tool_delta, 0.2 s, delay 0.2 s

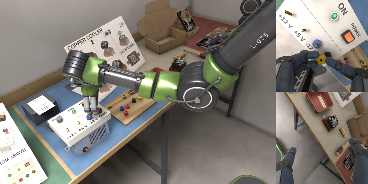R 341 531 913, -44 81 39, -21 -51 83, 126, tips 0 -75 146, 12 74 147, -12 74 147. L -197 558 603, 0 100 -5, 0 5 100, 13, tips 0 16 128, 12 -14 130, -12 -15 131. Base. Camera 703, -4 63 78, 100 7 0

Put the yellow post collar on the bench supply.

R500500500500500500500i500500500m500500500 L576431498503500484487t500497499i500502499m500503499 B500500500
